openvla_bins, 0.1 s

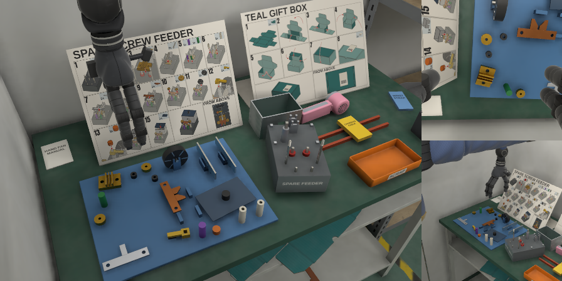R -194 -45 845, 3 79 61, 44 53 -72, 127, tips 0 -76 177, 15 74 178, -15 74 178. Base. Camera 734, 0 -73 -69

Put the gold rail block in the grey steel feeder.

117 141 133 128 140 138 212 128 128 128 128 128 128 128 128 128 128 128 128
